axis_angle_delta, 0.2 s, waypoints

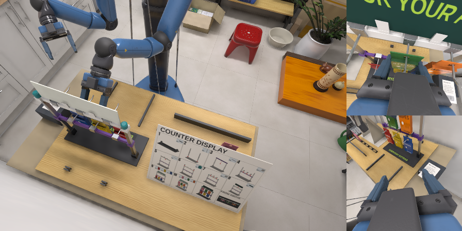R 416 -313 1112, 66 50 -56, 61 -79 0, 94. L 672 -72 1131, 79 -12 -61, -15 -99 0, 65. Base. Camera 985 257 1763, -48 -4 -88, -18 98 5

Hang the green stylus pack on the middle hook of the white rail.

right position: 0.0 0.0 0.0
left position: 0.0 0.0 0.0; gripper: 7.8
base: 0.0 0.0 0.0
